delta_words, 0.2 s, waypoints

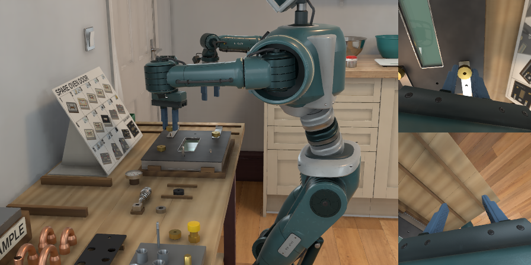R 35 430 1992, 0 100 0, 60 0 80, 70. L -109 471 1699, 0 100 0, -90 0 44, 27. Base. Camera 558, -1 28 96, 100 2 0

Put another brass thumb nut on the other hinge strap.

R left 1 up 1 near 1 tipaway 0 L down 6 away 2 ccw 1 close 10 B500500500
